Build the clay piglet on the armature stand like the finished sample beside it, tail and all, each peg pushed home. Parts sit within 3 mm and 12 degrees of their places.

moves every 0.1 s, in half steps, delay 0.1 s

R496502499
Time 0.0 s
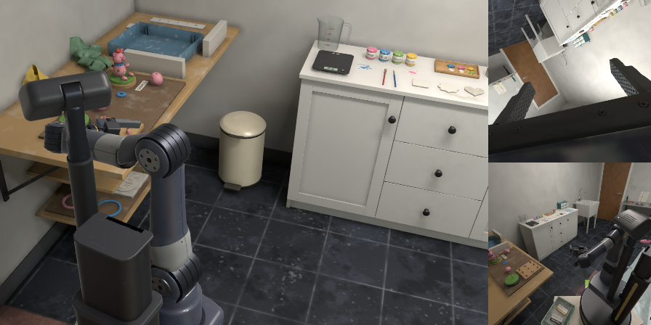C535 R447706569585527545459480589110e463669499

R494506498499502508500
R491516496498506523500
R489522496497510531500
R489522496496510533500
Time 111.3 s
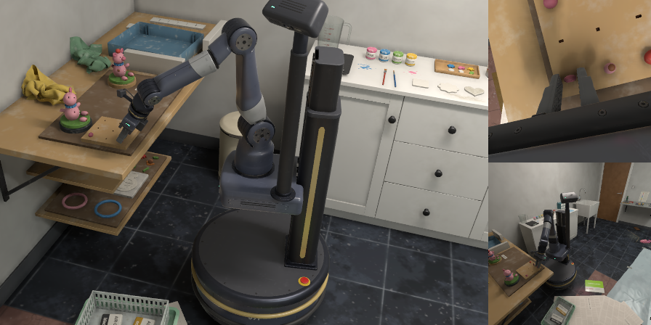C535 R410763655452587513526500597024e508671671

hold
hold
R502500501500500500496
hold
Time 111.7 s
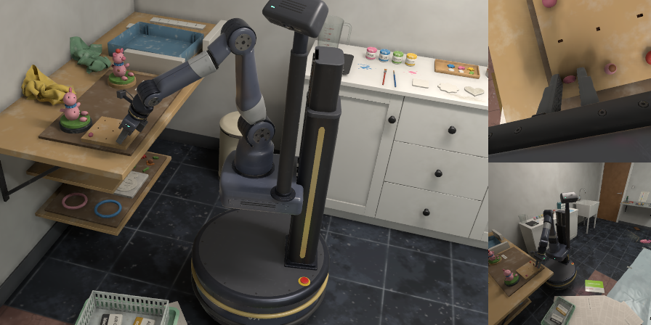C535 R410763655452587513526499597020e507671671

R499498502500500500496
R499498502
R502500501500500500496
hold
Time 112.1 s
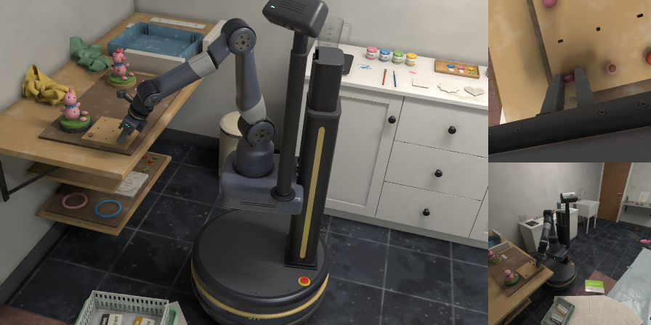C535 R410763655452587513526499597017e507671671

R499490502
R499478502500498500500
R497462503
R490450503504498500500
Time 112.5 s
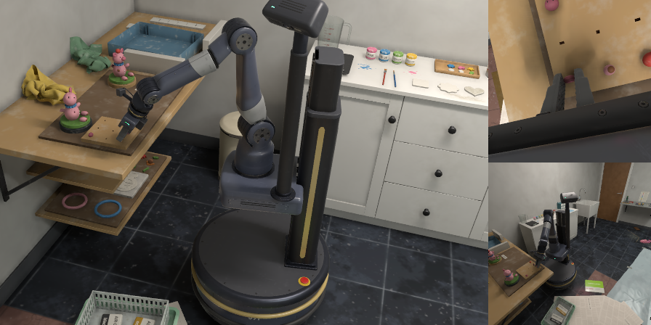C535 R410759655452587513525499597016e509671672

R476440506513494499500
R455436511522488500500
R439438515526486499500
R429440518530484499500
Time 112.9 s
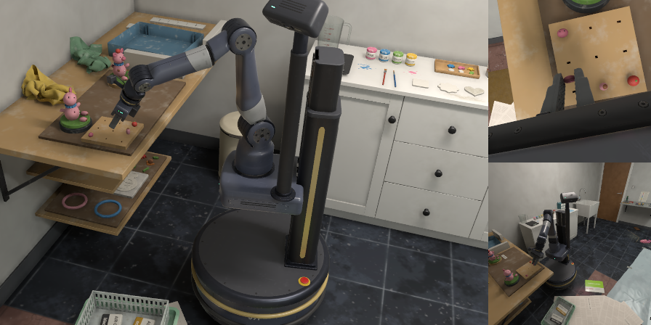C535 R401746657451585522518485597016e505672671

R426444519535484498500
R424450521534482500500
R424456521532482499500
R424458525534484500500
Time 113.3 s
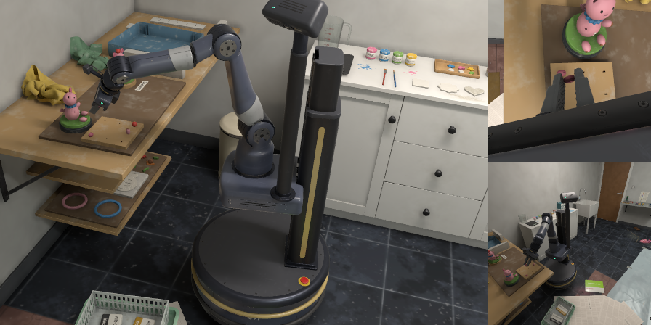C535 R384734661449578536504461592016e492676667

R424462527534482500500
R425470529534482500500
R433484537530486499500
R446502542523488500500
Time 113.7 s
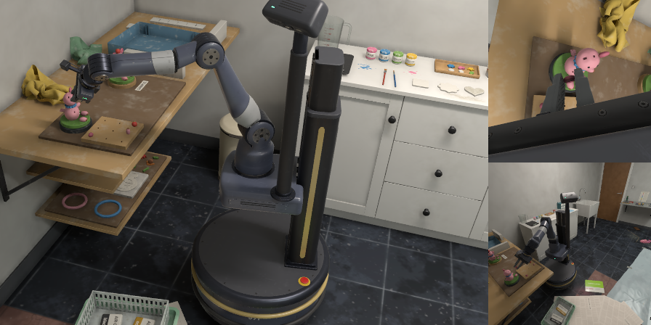C535 R367728668445569548493439579016e480683664

R466514540515492501500
R486518531506496500500
R497516520
hold
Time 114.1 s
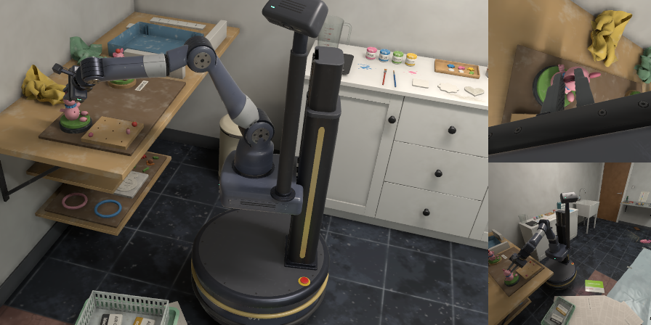C535 R362732674443565550490434574016e477685665

R503500503
R504498501
hold
R500500504499504502500
R500506511501508503500
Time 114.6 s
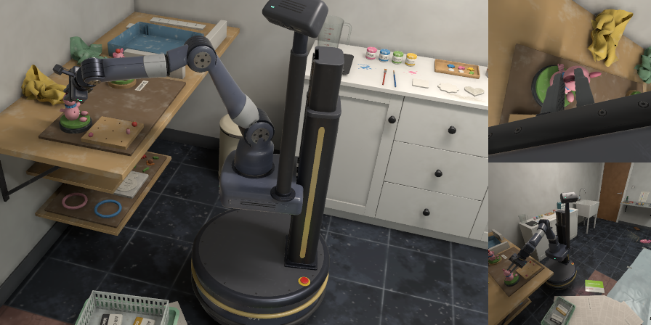C535 R362732675444565550490434574016e476685665

R499510515501508503500
R501512515
R502508511
hold
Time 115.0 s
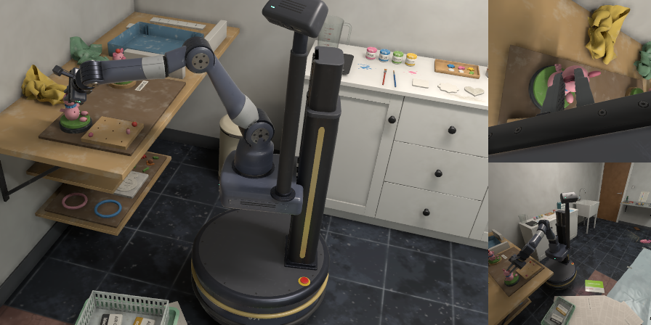C535 R362735677445564553494433574016e475686666

hold
hold
R502502505498498499500
R502504507496494500500
R502506507
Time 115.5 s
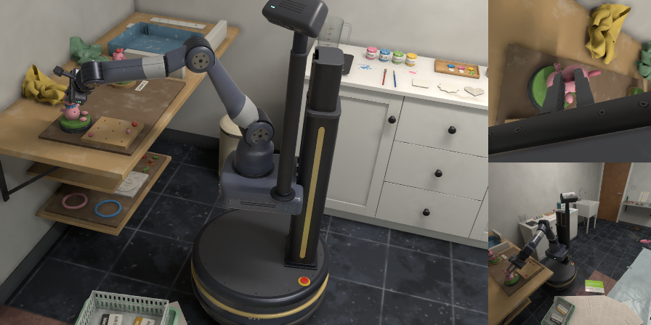C535 R362735678444565552493434575016e476685667

R502504505
hold
R503500503501500498510
R503500503501500498508
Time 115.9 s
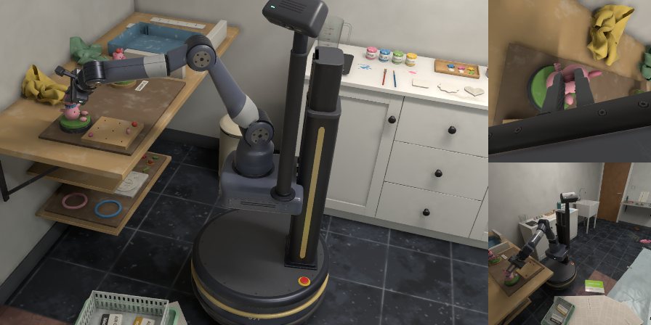C535 R362736679443565550492435575016e477685667

hold
hold
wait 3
R507490494
R512480485499500502503
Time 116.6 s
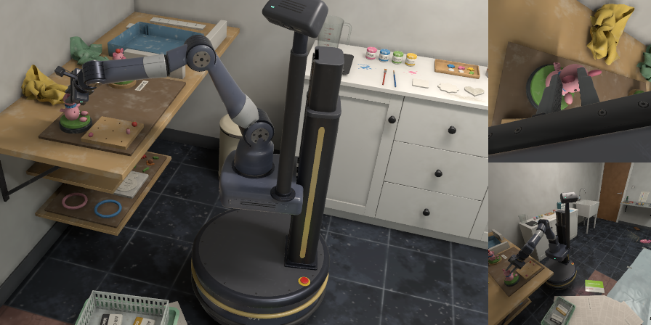C535 R362736679444565551492434575024e476685667

R519470477497500501500
R529470475494498498500
R548476475486496497500
R568488479478496496500
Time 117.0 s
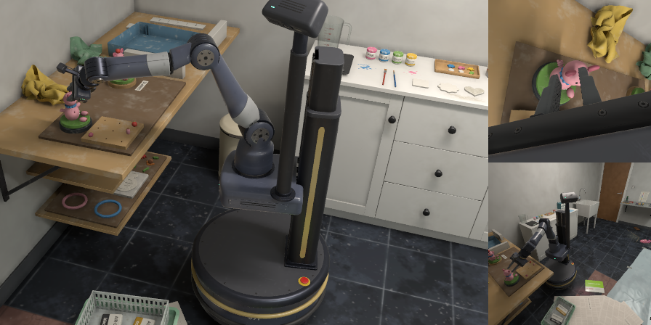C535 R366731674443566549491436576027e480683666

R583500484472494494500
R589510491469494492500
R592518494467494492500
R593524497467492492500
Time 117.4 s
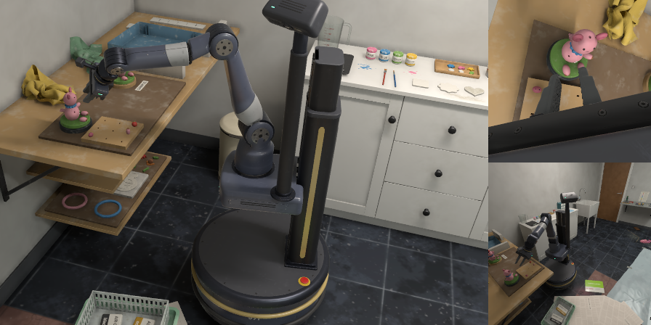C535 R385732670445578530485455588027e501673672

R590528500466492494500
R587532501466494494500
R585540500467494492500
R581546501467494492500
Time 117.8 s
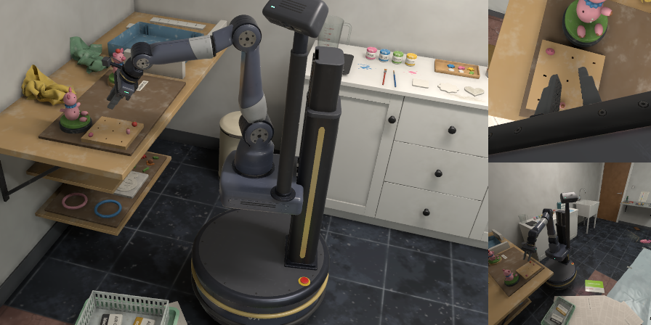C535 R405739669448585506478480595027e518669677

R562552500473494492500
R541556498479494494500
R518552498
R503544499496500499500
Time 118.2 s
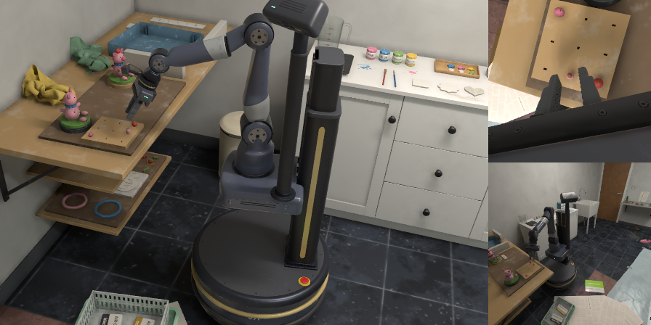C535 R417751669452587488473499596027e523669678

R496526499
hold
hold
hold
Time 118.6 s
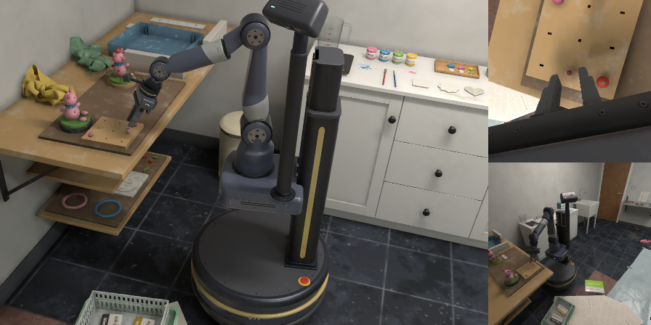C535 R416755669452587488474499596027e520669678

R496512499
R493526495498500499496
R493532495
R494528498500500500496
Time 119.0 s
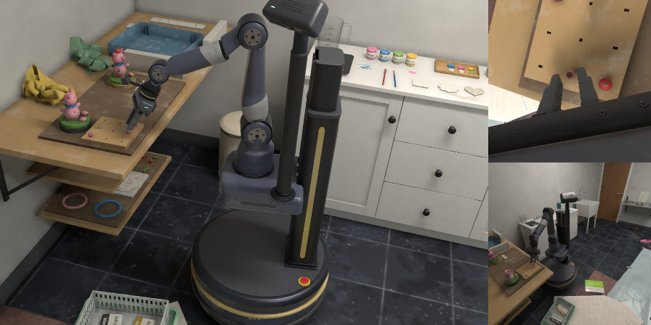C535 R415759668452587487474500596023e518669678

R496520499
R496514499
R497508501
hold
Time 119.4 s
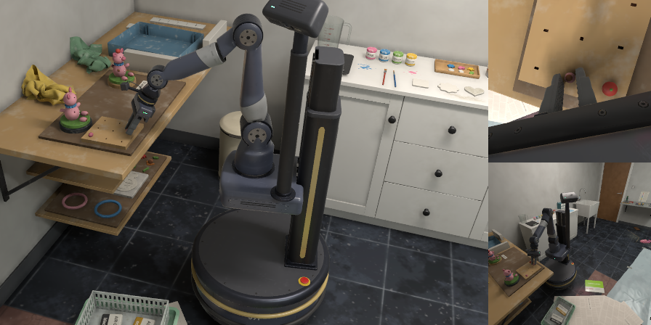C535 R414763667452587487474500596020e514670678

hold
hold
R502498501500500500496
hold
R500500500500500500496
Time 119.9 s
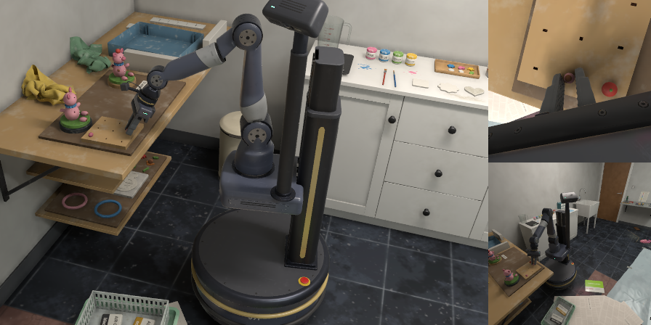C535 R414763668452587487474500596016e514670678

R500500500
R500500500500500500496
hold
R500492500
R502480501
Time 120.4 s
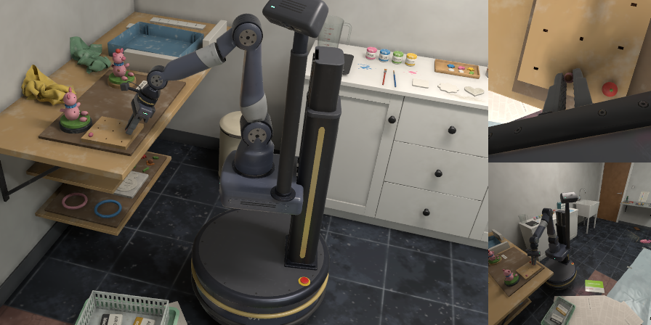C535 R414763667452587487474500596013e514670678

R497466501502496501500
R493456502506492500500
R489458500513488500500
R484466498521480501500
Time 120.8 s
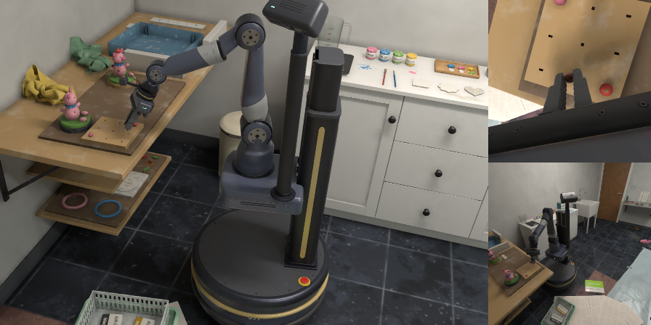C535 R413756667453587488470496595013e517669678

R479474499525476501500
R477480500525476501500
R477486500525476503500
R475488499525474503500
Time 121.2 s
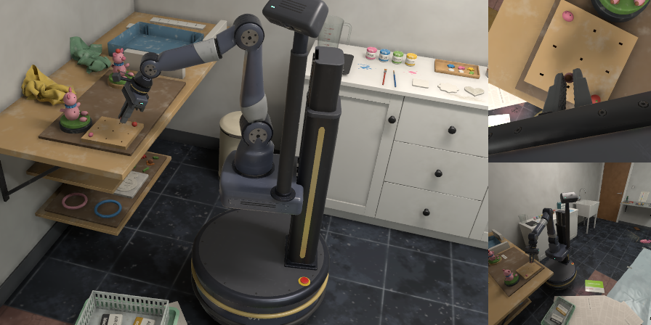C535 R408750667453588496454479586013e514670677

R475490499525474501500
R477492500525476501500
R477492500525476501500
R477492500525474501500
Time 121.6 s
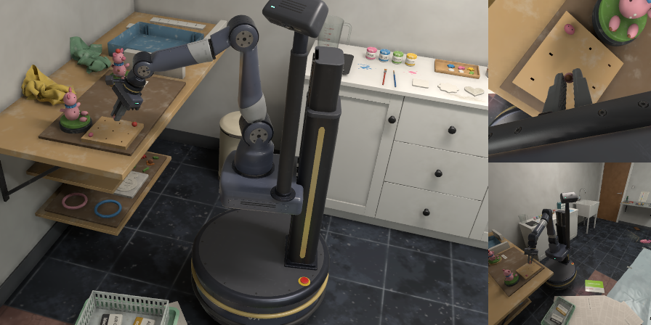C535 R403749667453588504439464570013e509671676

R476494502526474504500
R476494502525476503500
R475494499525476501500
R474496501525474501500
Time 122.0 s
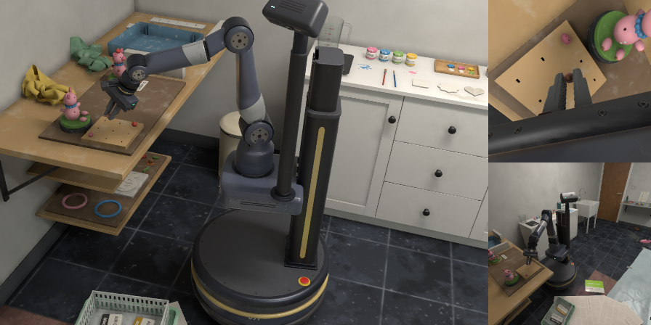C535 R397747667450586512428451549013e504672674

R474498501525474501500
R476496502525476503500
R476496502525476503500
R473496503525474503500
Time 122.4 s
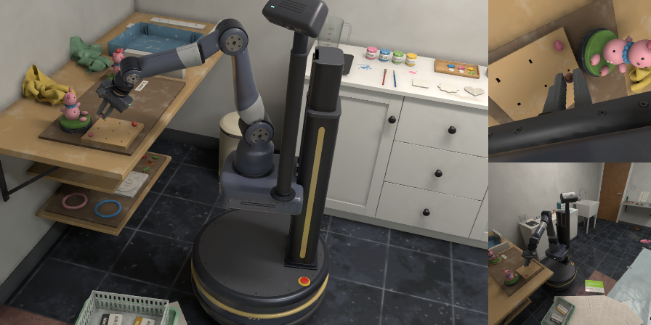C535 R392747667447583518421444527013e501673673

R473498503525474501500
R473498505527474502500
R473498505525476503500
R470500506525476503500
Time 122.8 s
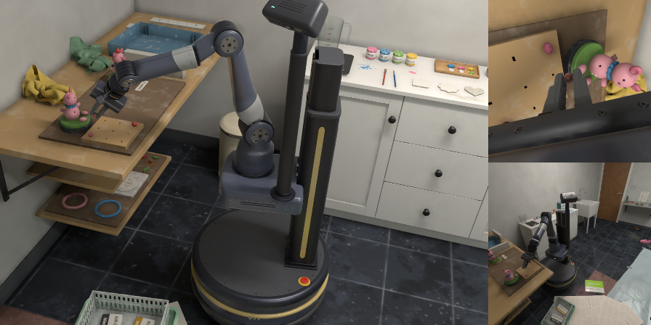C535 R386746667443579523419441499013e497674671

R469500510525474501500
R468502511525474501500
R466506517523478502500
R462508522520482503500
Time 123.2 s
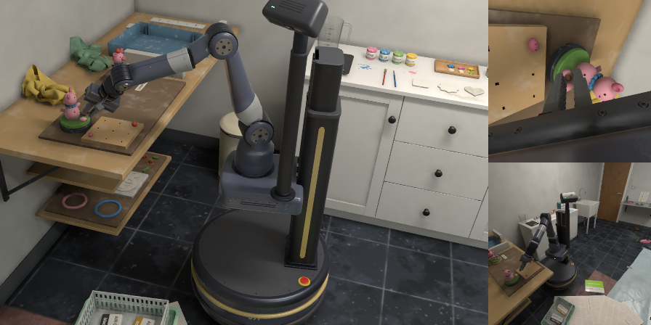C535 R378747669437573526423444470013e492676671

R467512526513488500500
R476512525
R485506518
R495502509499500502500
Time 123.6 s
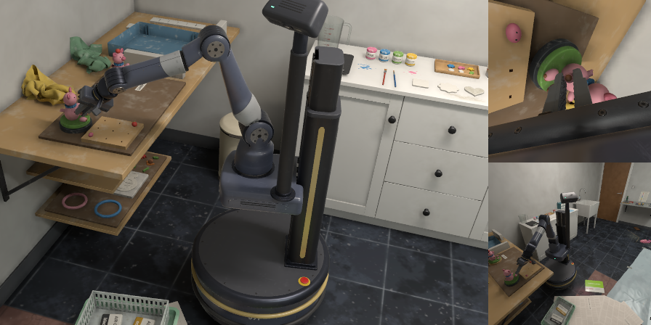C535 R371749674435571527426446460013e487678672

hold
hold
hold
R496500505501496498500
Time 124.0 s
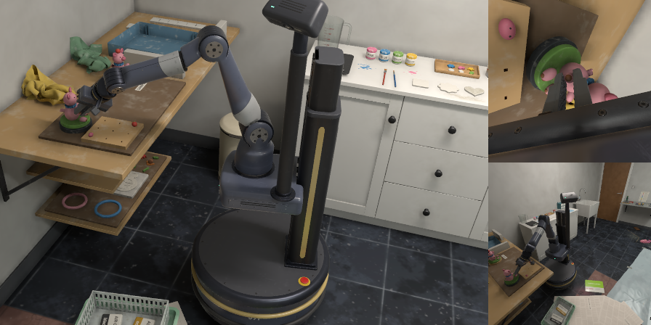C535 R371750675434570527426446460013e487678672

R492500510499492497500
R491502514499492497500
R491502512
R493502506
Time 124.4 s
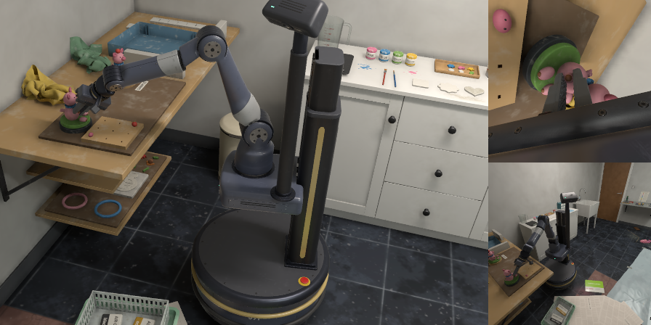C535 R368751677434572524427447457013e485679673

hold
hold
hold
R499500504500504500500
R495502507502508501500
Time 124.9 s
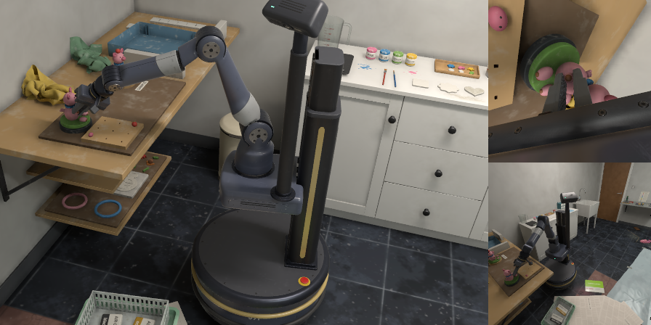C535 R368751677434572524427447457013e484680673

R495504507
R496502505
hold
R499498502500500500510
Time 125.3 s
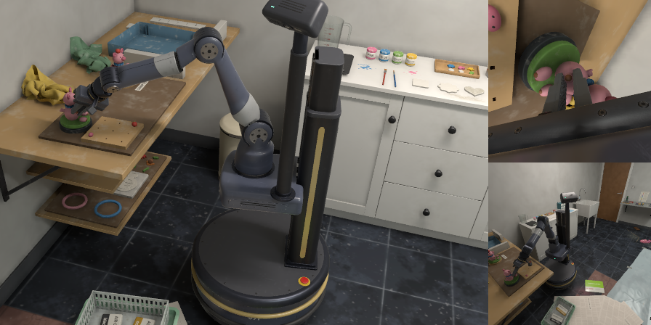C535 R367751678435571527426447459013e483680672

R499498502500500500508
hold
hold
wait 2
R513490494
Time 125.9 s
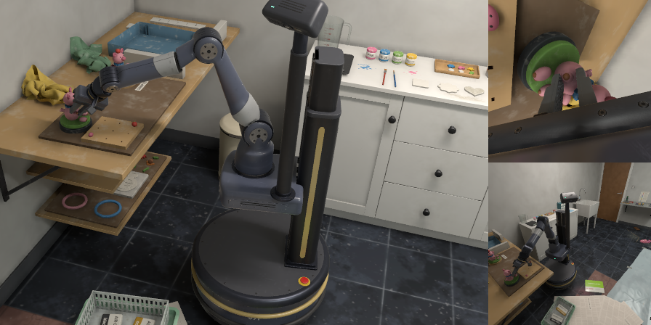C535 R366751678435571527425447459021e483680673

R524482488500500500512
R535474481496504500500
R543474482490510498500
R547476488484516498500
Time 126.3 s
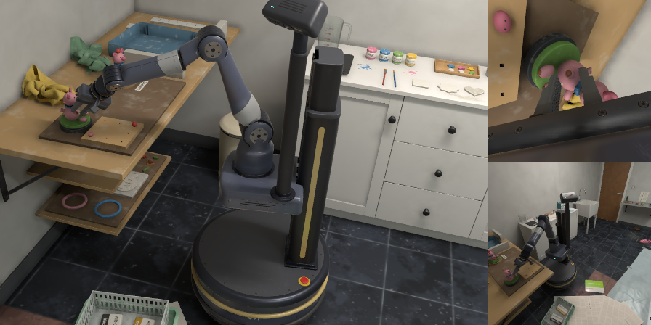C535 R371748675435572526425447460033e487678672

R549482495477524500500
R545488500473526498500
R542490501473526498500
R541492505473528498500
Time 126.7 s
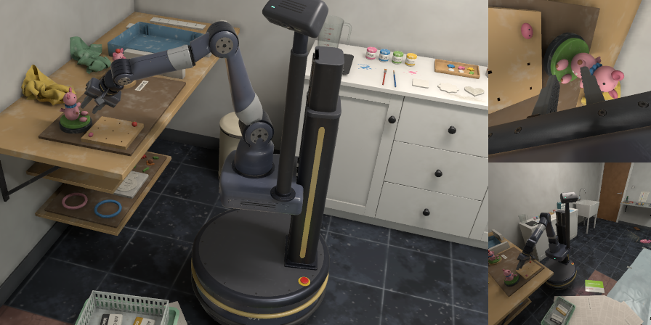C535 R382744674441577524420442485033e497674673

R540494507473528498500
R538496508473526498500
R538496508475526499500
R538496508475526499500
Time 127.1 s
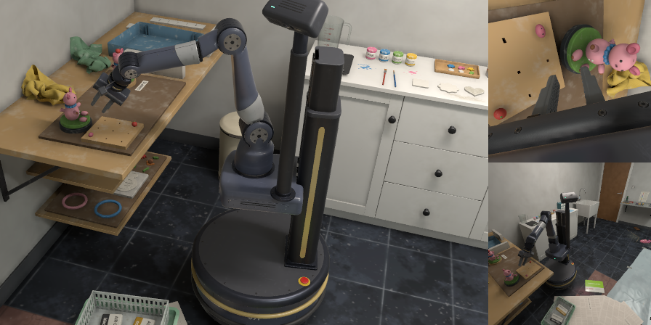C535 R390743675446582520419443514033e503672675

R538498508473528498500
R537498510473528498500
R534498511473526498500
R535500509473526498500
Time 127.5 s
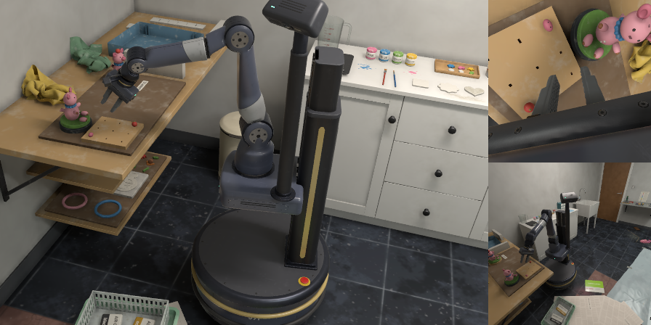C535 R398743676449585515424448538033e508671676

R533500508473526498500
R533500508473526498500
R534500511475526499500
R534504511475526499500
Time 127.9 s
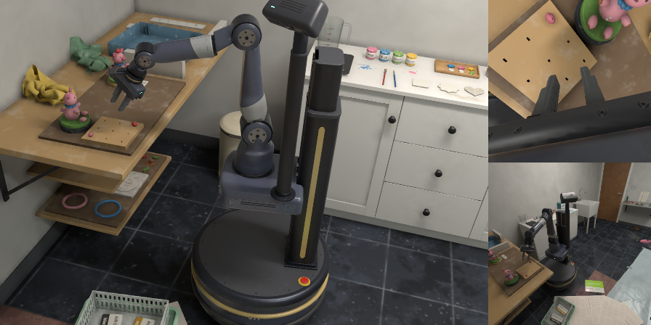C535 R406743678452588505435461565033e516669678

R533504508473526498500
R531506509473528498500
R531506509473528498500
R531510509473526498500
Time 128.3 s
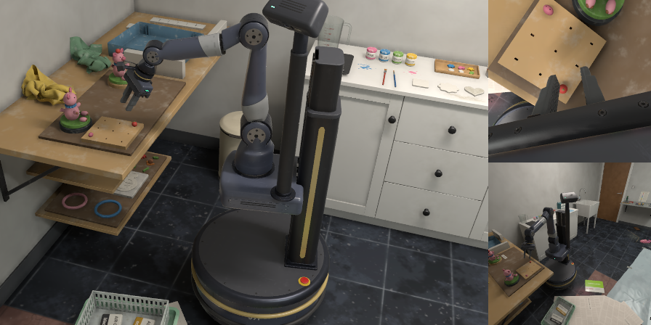C535 R413744680453588497451476584033e522669679

R529514509473526498500
R525522507475526497500
R519528505477524498500
R507538503485516501500
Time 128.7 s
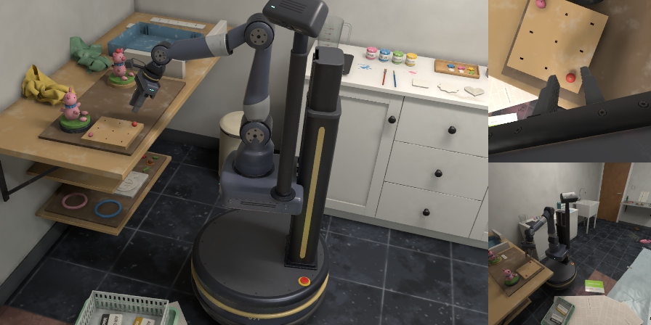C535 R418748681453588490466492594033e525669679

R499542502494506500500
R497528501
hold
R500500500
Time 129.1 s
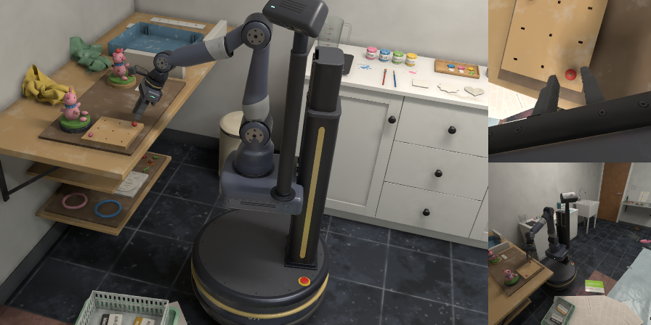C535 R419755681452587487473499596033e522669679

hold
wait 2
R496512499
R493526495500502500496
R491532495
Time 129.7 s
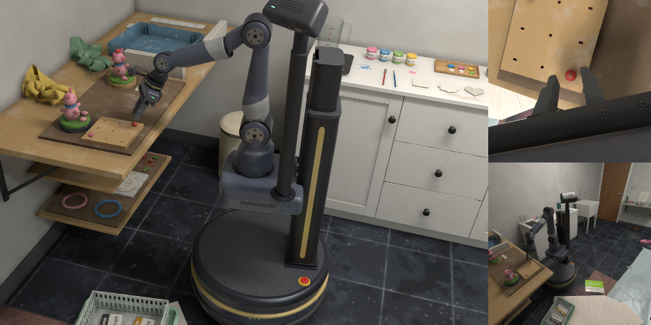C535 R418756681452587487473499596033e521669679

R493528497499500502497
R496522500
R497514501500500500500
R498506499
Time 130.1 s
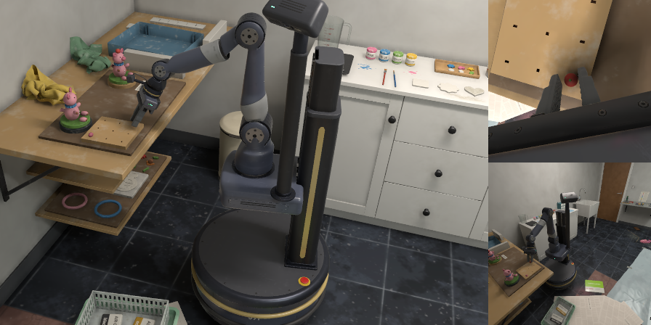C535 R417763680452587487474500596026e517669680

hold
hold
hold
R502500501500500500496
hold
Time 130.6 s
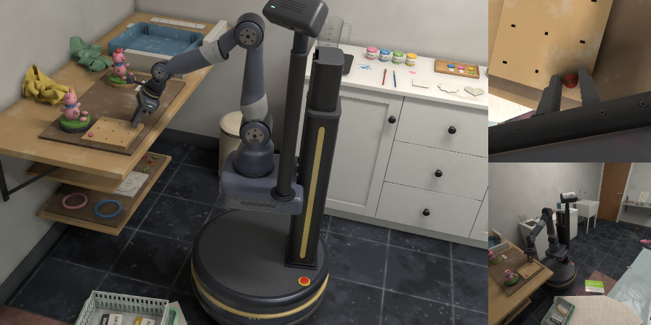C535 R417763680452587487474499596026e516669680

hold
R499500502500500500496
hold
R500500500500500500496
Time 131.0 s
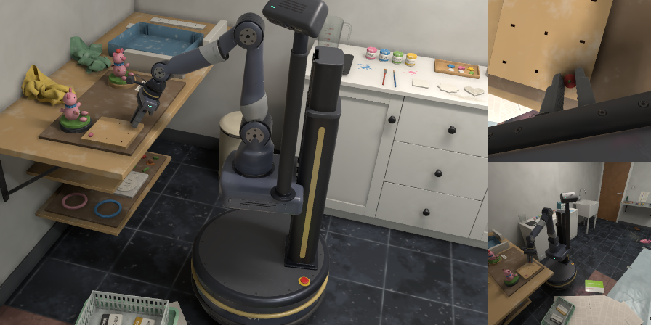C535 R416764680452587487474499596019e516669680

hold
hold
R502492501
R502480501
R497466501
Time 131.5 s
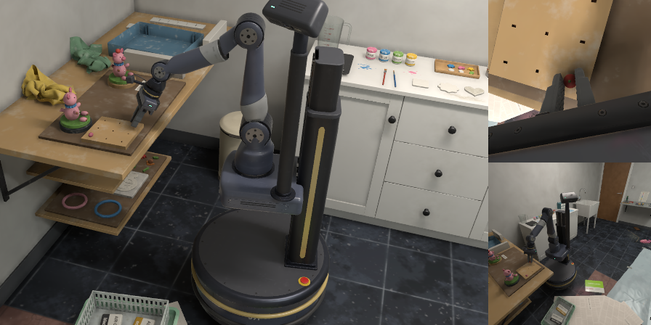C535 R417762680452587487474499596018e517669680

R491454501500502500500
R480446503500510500500
R464442504500520500500
R449442504500528500500
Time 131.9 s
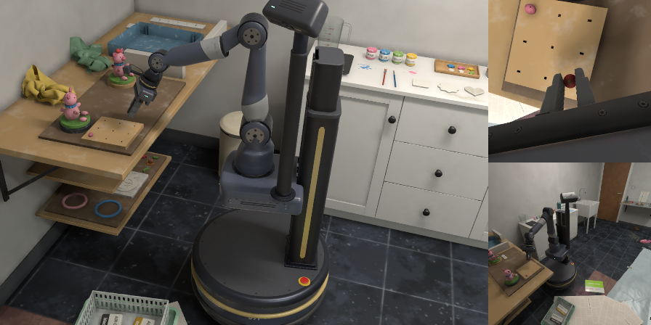C535 R413752681452587490479499598018e519669679

R438442505500534500500
R434446505499534502500
R432450504499534502500
R434454505500536500500
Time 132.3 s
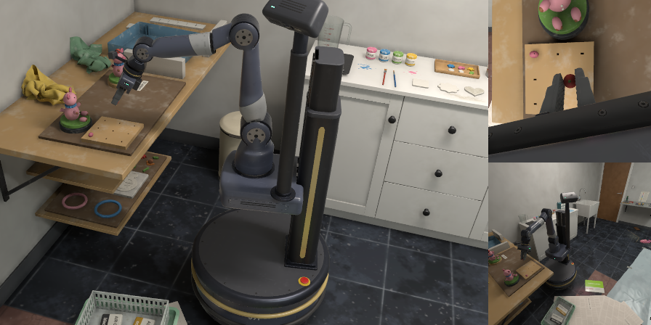C535 R400740682450587502504499600018e512670679

R434456505500536500500
R431458506499534502500
R434460505499534502500
R434464505501536503500
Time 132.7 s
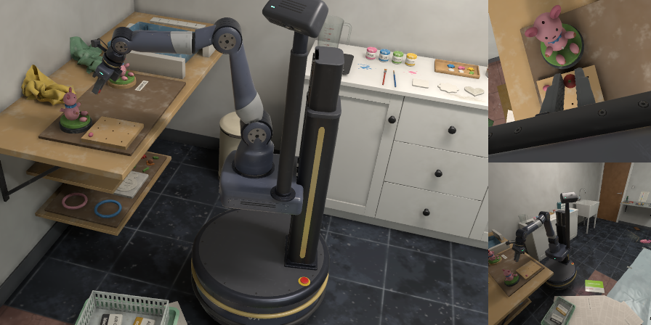C535 R383729683454587517533500594018e494675677

R434466505502534501500
R433472507500534500500
R436478506499534502500
R442492506501532503500
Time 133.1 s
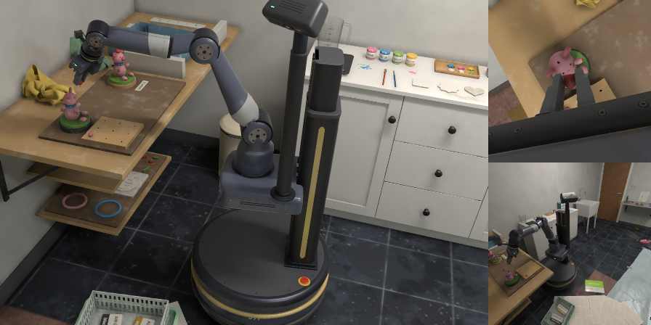C535 R368723684460587529557499582018e475685674

R453510506501526503500
R471522504499516502500
R489526502500508500500
R499520502
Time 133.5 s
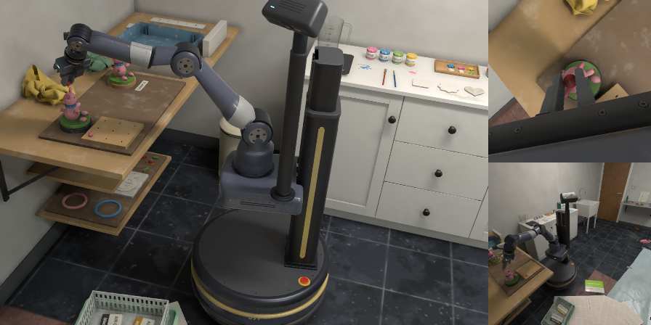C535 R361727685463587534568500573018e465694672

hold
hold
R502498501
hold
R502502501499502502500
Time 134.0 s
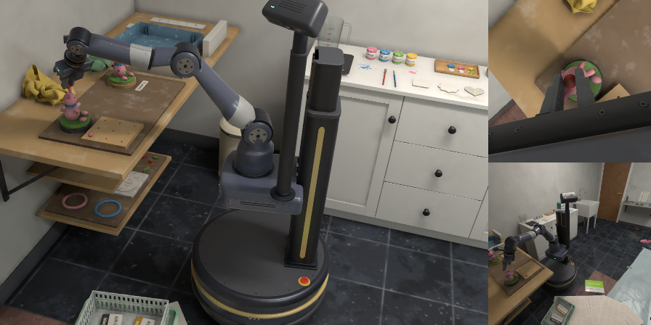C535 R361729685464587535568499573018e465694672

R504508501500506500500
R504514501502506501500
R504516501502504501500
R504510501
